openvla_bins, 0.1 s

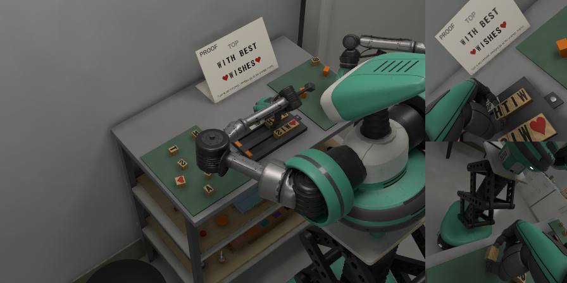R 463 -122 2002, 5 66 75, -18 74 -64, 12, tips 15 27 124, 15 65 126, 6 44 68, -9 40 60, -20 39 55. L 193 -68 1968, 5 66 75, 59 58 -56, 13, tips 16 -27 124, 16 -66 125, 7 -45 63, -10 -43 56, -22 -42 51. Base. Camera 2315, -5 -66 -75

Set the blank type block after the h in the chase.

128 123 123 128 128 128 0 128 129 128 128 128 128 128 128 127 128 128 127 128 128 127 128 128 128 128 128 128 39 128 129 128 128 127 128 128 128 128 128 128 128 128 128 128 128 128 128
